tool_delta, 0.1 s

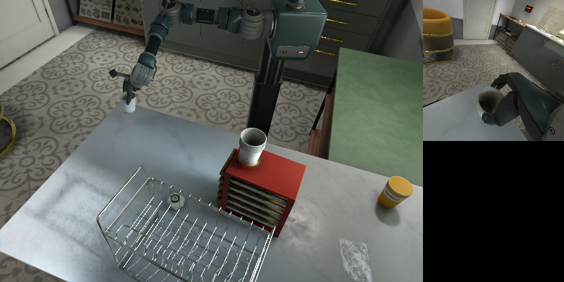R -335 807 1022, -31 95 -4, -27 -5 96, 63, tips 15 9 124, 24 88 125, 6 85 125, -9 41 59, -21 41 53. Base. Camera 947, 3 73 69, 100 -5 0

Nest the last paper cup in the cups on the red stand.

R499490498500500499485t500506500i500497500m500497500r500500500l501499501 B500500500
